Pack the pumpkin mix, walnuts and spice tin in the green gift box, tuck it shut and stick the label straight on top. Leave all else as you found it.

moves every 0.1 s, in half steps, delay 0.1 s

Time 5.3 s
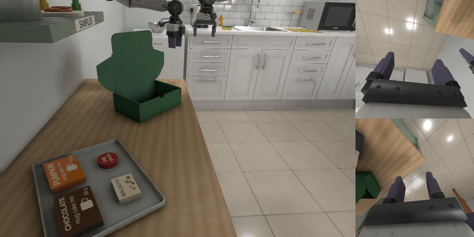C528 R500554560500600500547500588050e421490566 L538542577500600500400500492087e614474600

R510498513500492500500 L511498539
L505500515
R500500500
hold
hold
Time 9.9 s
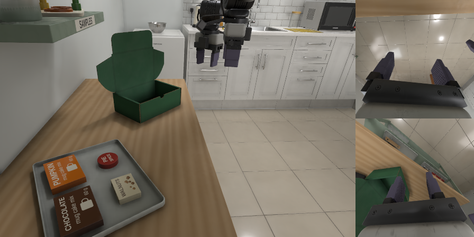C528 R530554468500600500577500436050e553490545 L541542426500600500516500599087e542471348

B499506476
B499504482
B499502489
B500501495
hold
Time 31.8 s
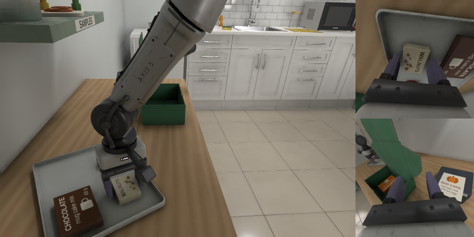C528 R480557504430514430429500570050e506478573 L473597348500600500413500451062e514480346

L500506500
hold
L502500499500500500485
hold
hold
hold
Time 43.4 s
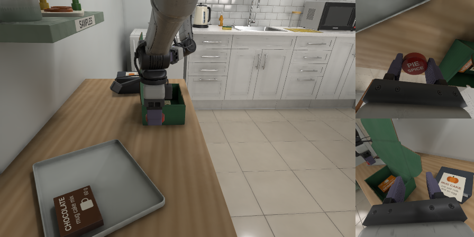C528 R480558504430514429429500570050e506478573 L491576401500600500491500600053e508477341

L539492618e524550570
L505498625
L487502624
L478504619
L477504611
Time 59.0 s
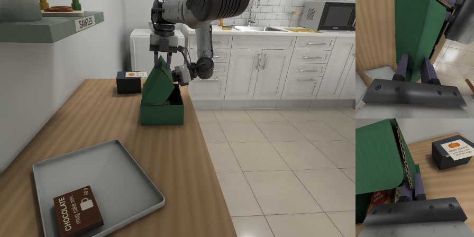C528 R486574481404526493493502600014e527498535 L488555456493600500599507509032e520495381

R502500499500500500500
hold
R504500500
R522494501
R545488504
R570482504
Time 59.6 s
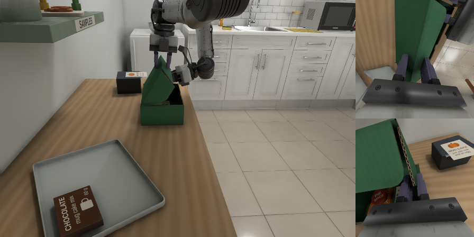C528 R489573481404526493494502600014e530498537 L487555456493600500599507509032e520495381

R576480508498500501508e532492519 L499506498
R548482529482502499500e515488535 L504510498499500507500
R504490555464506498500 L511516500498500516500
R464496577451508498500 L518524501496500526500
R440500583442508497500 L522528501497500534500
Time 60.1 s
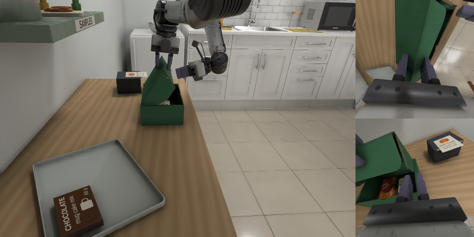C528 R500569490404526491496519598019e532494547 L489556456486599499599514508032e523494381

R428502590439508496500 L524532500497500538500
R428504589439508496500 L524536500497500538500
R431504587439508496500 L524536500497500538500
R435502581442508497500 L520534500496500537500
R448500566455506498500 L517532499496500535500
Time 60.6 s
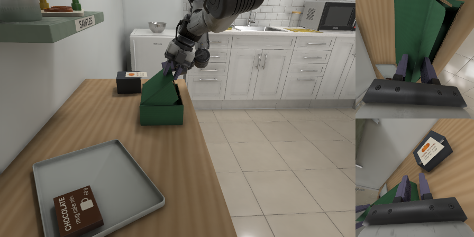C528 R481570513404523485504568573022e523488561 L496565457453588496588547508032e530493384

R463500545469504498500 L513532501497500532500
R482502523484502498500e482494510 L511526500498502525500
L509520500498502516508
L513514501500500491500
L518510501503500468520
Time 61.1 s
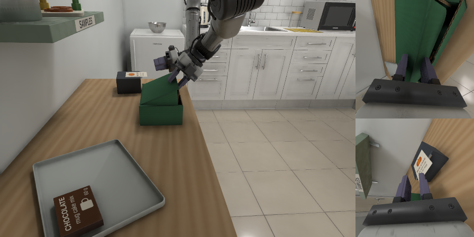C528 R475570521404521483507581559022e520487564 L499571457435576495576565506032e531494389

L518508501504500459500e497498484
L516506502502500464522e493500488
L513508501502500471500
L513512501502500475500
L513518501502500479500
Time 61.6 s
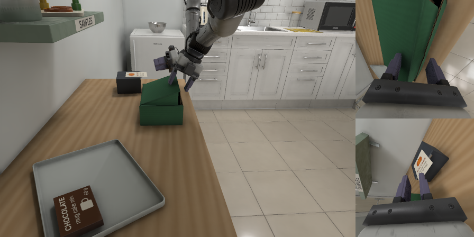C528 R475570521404521483507580559022e520487564 L503573457461592497592539508059e530493386

L511524500501500487500
L509528500500500489500
L506528499500500491500
L504524500500500491500
L502522499
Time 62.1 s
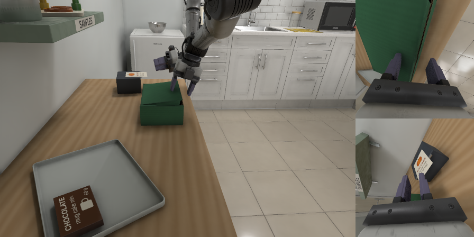C528 R475570521404521483507580559022e520487564 L505580457472596498596528508059e528494389

L500518500
L500514500
L500508500501500497500
L500500500
L499484498
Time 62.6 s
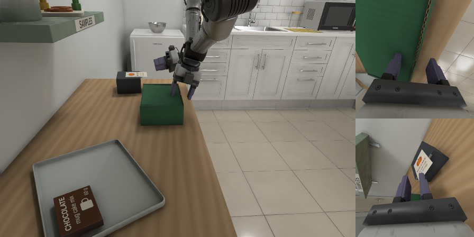C528 R475570521404521483507580559022e520487564 L505583457474597498596526508059e527495390

L495464498499500498495
L481452495499500494500
L462448493501500488500
L438446488502500484500
L425446483502500479495
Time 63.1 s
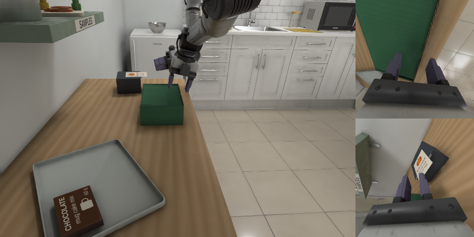C528 R475570521404521483507580559022e520487564 L500572456480598499598520508053e525494383

L420448483501500478500
L425454483501500478495
L442464486501500482500
L459474492501500488495
L481486497
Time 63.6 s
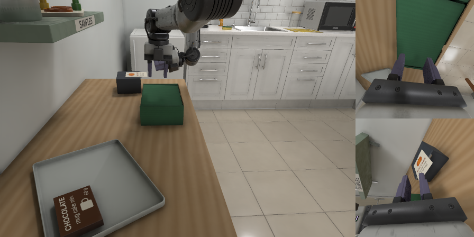C528 R475570521404521483507580559022e520487564 L482560452498600500600502508040e514496379

L495496498499500498495
hold
L500502500500500500495
hold
L500500500500500500495
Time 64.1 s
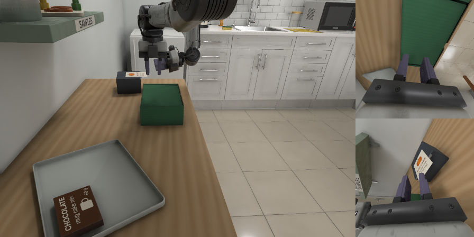C528 R475570521404521483507580559022e520487564 L480559451500600500600500508029e514496379

hold
L500500500500500500495
hold
L500500500500500500495
hold
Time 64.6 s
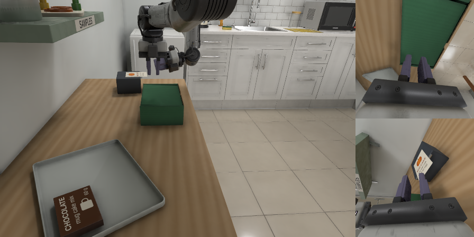C528 R475570521404521483507580559022e520487564 L480559451500600500600500508015e514496379

L500500500500500500496
R496504500489502500500
R488514499475504502500
R483522496462504504500
R481526495456504504500
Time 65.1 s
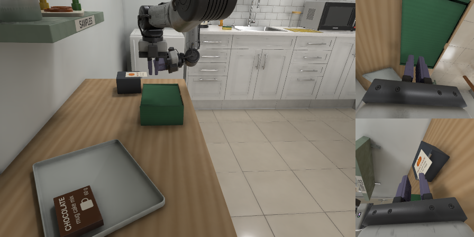C528 R473572521403518482507587549022e519489559 L480559451500600500600500508009e514496379

R481528495453506503500
R481528495451506502500
R481526495455506502500
R477522497464506503500
R474516496475504502500
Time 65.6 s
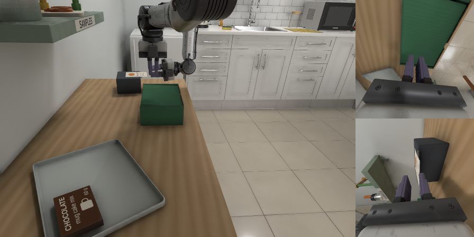C528 R468579519402507481505599509022e517496542 L480559451500600500600500508009e514496379

R472508495
R472502495
R472500497499500498500
R481500497499500498495
R491500500
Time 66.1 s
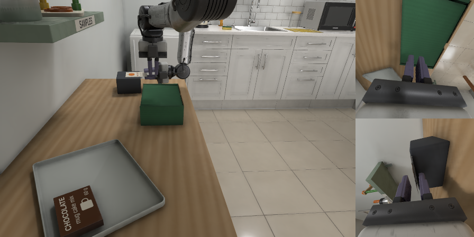C528 R461580518402505482505600501022e513497537 L480559451500600500600500508009e514496379

hold
hold
R499500498500500500495
R500500500500500500495
R500500500500500500495
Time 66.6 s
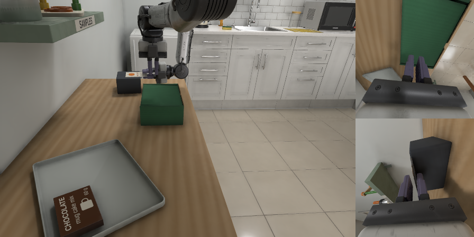C528 R460580518402505482505600501012e513497537 L480559451500600500600500508009e514496379

hold
R500500500500500500497
hold
hold
hold
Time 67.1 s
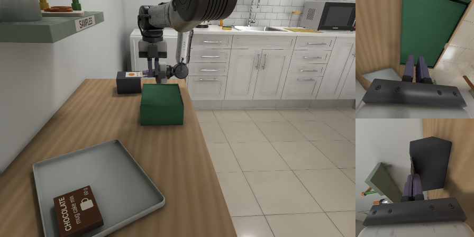C528 R460580518402505482505600501001e513497537 L480559451500600500600500508009e514496379

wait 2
R504482500
R511462500
R517450499
R520448491500500500497
R529460467501502497500
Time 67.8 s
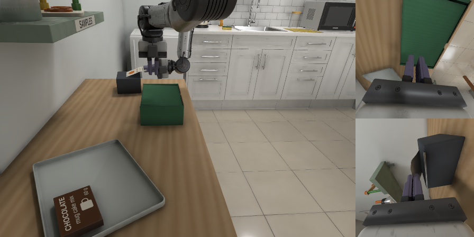C528 R463571517402506482506600501001e515492553 L480559451500600500600500508009e514496379

R535476441500502496500
R543490418499502494500e515510480
R545496408501504493500e516518462
R548500405501504493500
R550502404501504493500
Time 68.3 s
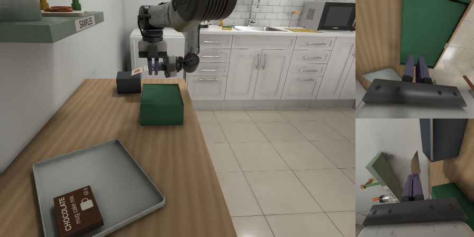C528 R474568497402512486512599502000e520494549 L480559451500600500600500508009e514496379

R548502405501504493500
R546502406500504491500
R546502406500504491500
R549502407500504491500
R547502407501502493500
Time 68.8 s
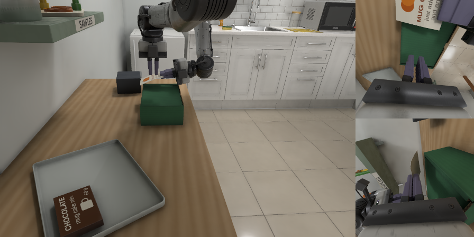C528 R487568472402519489519598502000e528499531 L480559451500600500600500508009e514496379

R543502413501502493500
R533500431501502493500
R524500455500502496500
R511500480
R504500494
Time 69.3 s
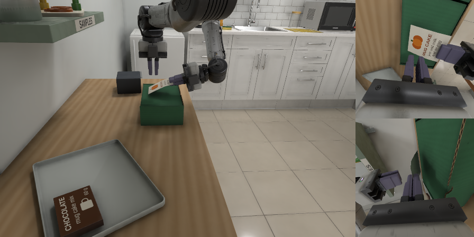C528 R495569457403524491524597502000e533499518 L480559451500600500600500508009e514496379

hold
hold
R500512500500500496500 L500516504
R501524502501502493500 L497532508
R503530501501502493500 L496540511
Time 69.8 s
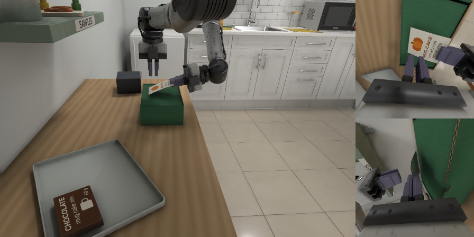C528 R495571457404526492526597502000e533500516 L480563452500600500600500508009e513496380

R504530498499500494500 L496540511
R502528499499500494500 L498540510
R503524501 L498540510
R503514501500500496500 L497536508
R502506499501500497500 L498532505
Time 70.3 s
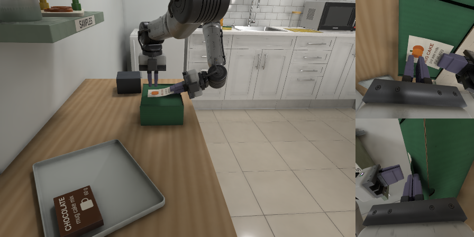C528 R496577457405530492530595502000e533499511 L479573455500600500600500508009e511498385

L499528503
R500500500 L500526500
L500524500
L500522500500498500500
L500514500
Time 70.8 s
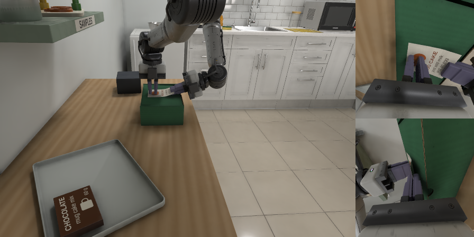C528 R496577457405531492531595503000e533499511 L479580455500600500600500508009e510498388

L500506500
hold
hold
R500496500500500496513e494502511
R500492500501500493500e494502522
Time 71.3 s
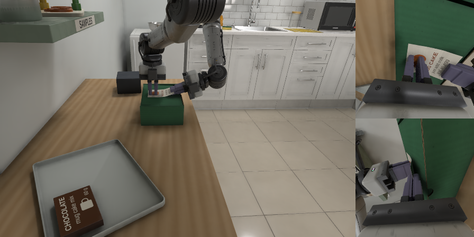C528 R496577457406532492532595503000e533499512 L479580455500600500600500509009e510498388

hold
R504498500
R521500502
R542498506
R555492515
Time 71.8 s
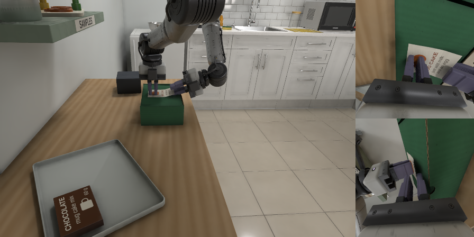C528 R501576457406534492534594503013e535499514 L479580455500600500600500509010e510498388

R546482530 L500504500
R539464555 L500494500
R536448578 L503484501
R533440590500500500500 L514480502
R532440587e512472611 L529486502
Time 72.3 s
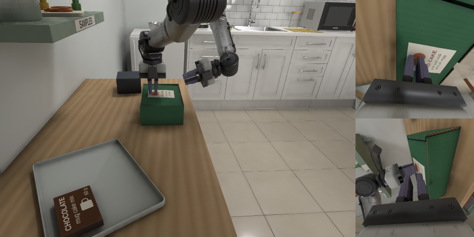C528 R510566472406535492534594503013e541496536 L480577455500600500600500509009e511498387

R525452568 L538498501
R516468547 L536508502
R506484524 L521518502
R501494508 L509522500
L500514500
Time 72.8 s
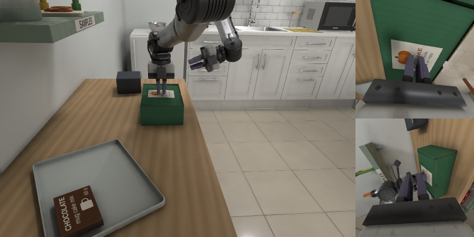C528 R514559483406534492534594503013e542492549 L487580456500600500600500509009e514498388

L499504498
L499494498
L502484499
L515480500
L529486502
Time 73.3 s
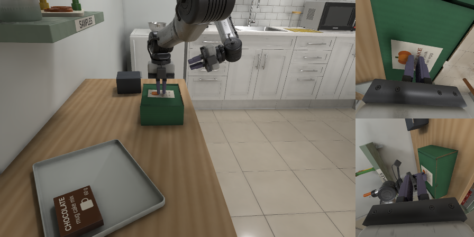C528 R514559483406534492534594503013e542492549 L488578456500600500600500509009e516497387

L537498504
L534508503
L522518501
L509522500
L500516500
